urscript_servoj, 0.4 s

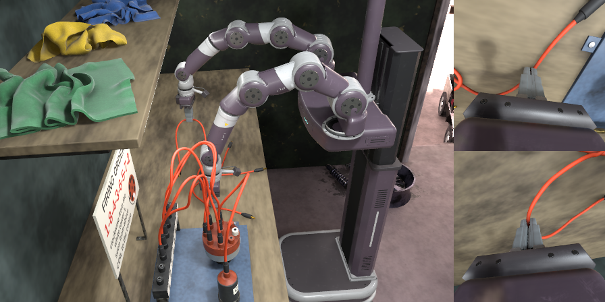R joints 9 63 16 52 0 49 2, 588 -270 940, 0 0 -100, 18 98 0, 6. L joints -2 54 40 61 -1 24 1, 493 176 838, 1 0 -100, 3 100 0, 2. Torso joints 821. Base. Camera 432 1232 1831, 0 -81 -58, -100 4 -6
servoj([0.1504, 1.0978, 0.2719, 0.9071, -0.0033, 0.8603, 0.0360]) # right
rq_move(238) # right
servoj([-0.0304, 0.9343, 0.7034, 1.0682, -0.0101, 0.4224, 0.0108]) # left
rq_move(251) # left
set_torso([0.821])
set_base([0.000, 0.000, 0.0000])

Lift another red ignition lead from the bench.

servoj([0.1458, 1.0867, 0.2700, 0.9117, -0.0033, 0.8686, 0.0406]) # right
rq_move(254) # right
servoj([-0.0285, 0.9320, 0.7064, 1.0719, -0.0066, 0.4207, 0.0061]) # left
rq_move(240) # left
set_base([0.000, 0.000, -0.0001])
